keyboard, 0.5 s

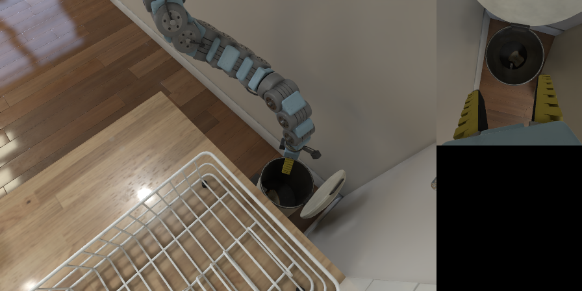R 259 936 394, 8 100 -1, -32 1 -95, 92. Base. Camera 1467, -2 90 44, 100 3 0

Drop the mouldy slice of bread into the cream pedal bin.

esc
